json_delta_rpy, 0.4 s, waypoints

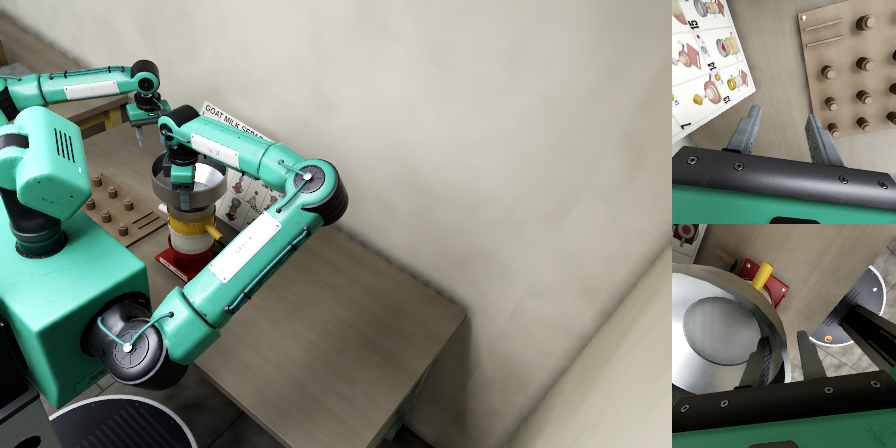R 413 65 304, 0 -2 -100, -70 -72 1, 30. L 570 410 214, 0 0 -100, -93 37 0, 50. Base. Camera -201 -720 1171, 63 38 -67, 62 -77 15

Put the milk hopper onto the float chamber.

{"right": {"position": {"x": 0.5, "y": -0.3, "z": 41.0}, "rotation": {"roll": 0.3, "pitch": -0.1, "yaw": 0.1}}, "left": {"position": {"x": 0.1, "y": -0.2, "z": 0.1}}, "base": {"forward": 0.7, "left": 0.1, "turn_left": 0.0}}
